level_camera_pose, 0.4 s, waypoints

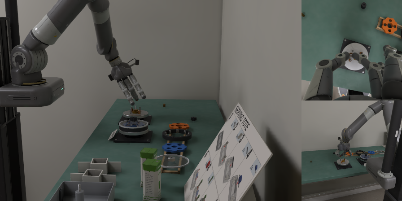R -78 400 1895, 48 88 0, 14 -8 -99, 6, tips 0 -18 176, 30 99 175, 0 11 178, -30 98 175. Base. Camera 519, 0 22 98, 100 0 0
R481600724548588500514492401006t500500500i500500500m500500500r500500500 B500500500

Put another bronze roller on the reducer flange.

R484601722546588514543492410000t500509497m500488495
